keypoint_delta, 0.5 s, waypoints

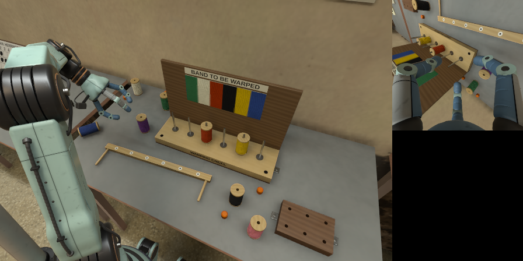R -277 519 576, 63 77 -9, -55 53 65, 68, tips 0 -42 146, 36 21 146, -36 21 146. Base. Camera 753, -3 75 66, 100 4 0

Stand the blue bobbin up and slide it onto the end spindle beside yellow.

R316578509543444586522488512t500500500i500500500m499501500
